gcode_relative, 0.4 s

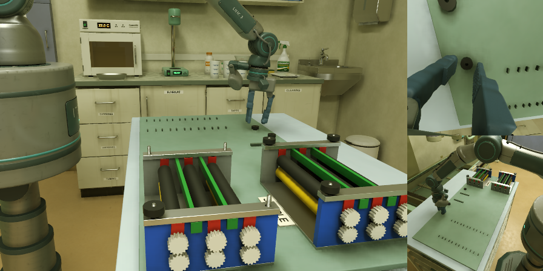R 716 79 46, -9 4 -100, -92 39 10, 34. Base. Camera 296 -905 296, 24 93 -28, 97 -25 1

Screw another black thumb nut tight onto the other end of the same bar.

G91 G1 X0.8 Y0.6 Z-21.2 A-0.1 B0.1 C-2.2 S34.1
